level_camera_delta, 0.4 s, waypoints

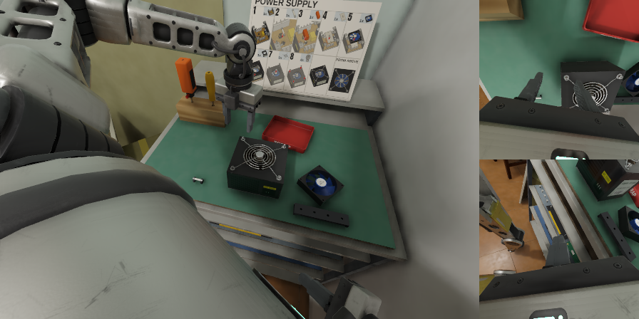R 142 477 53, -43 63 65, 45 -47 76, 0. L -3 359 426, -1 100 0, 87 0 -49, 62. Base. Head 44 51. Camera 506, 0 78 63, 100 0 0

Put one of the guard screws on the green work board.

R500500500500500500501 L513518484500515499500 B500500500 E500500
